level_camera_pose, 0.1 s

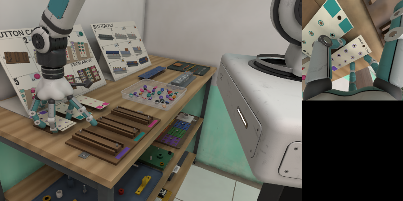R -264 369 609, 0 100 0, -45 -1 -89, 68, tips 0 -42 146, 113 -37 129, 25 34 146, -25 34 146, -111 -36 131. Base. Camera 393, 3 41 91, 100 -8 0
R434592402500600500455499411068t500500500i500500500m500500500r500500500l500500500 B500500500

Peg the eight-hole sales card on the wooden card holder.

R434592402500600500455499411058t500505500i501500499m496496500r504496500l498499498
